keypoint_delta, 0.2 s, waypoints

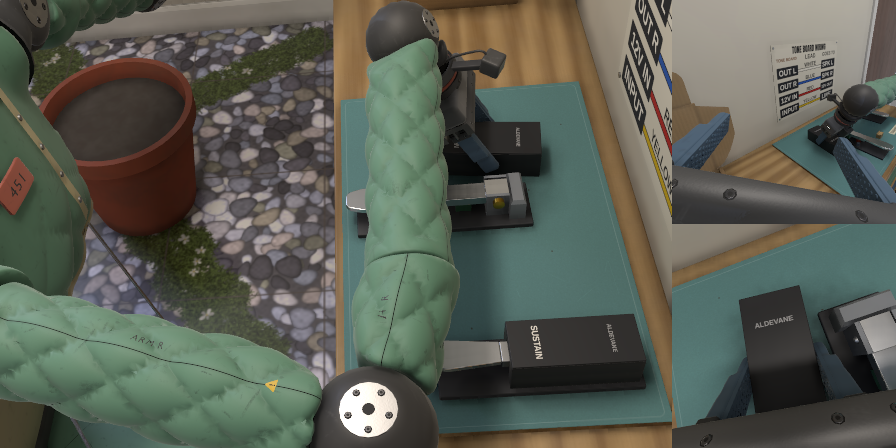R 121 851 853, 51 86 -5, -11 0 -99, 59. L -55 601 1189, 76 7 -64, -63 29 -72, 110. Base. Camera 1691, -7 76 65, 100 10 0

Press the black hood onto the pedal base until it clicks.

R500477499499499491501499510 L500500500 B500500500
